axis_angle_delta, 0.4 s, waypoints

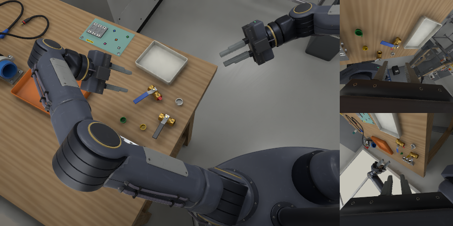R 426 91 188, -12 94 -34, -66 -32 -68, 20. L 434 395 151, 0 -68 -73, 83 -41 38, 44. Camera 46 302 779, 38 -3 -92, -18 -98 -4

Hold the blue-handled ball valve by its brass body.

right position: -1.2 4.7 -1.7; rotation: -0.04 -0.99 0.13 22.0
left position: 4.1 -2.7 -3.4; rotation: 0.56 0.20 -0.81 27.6
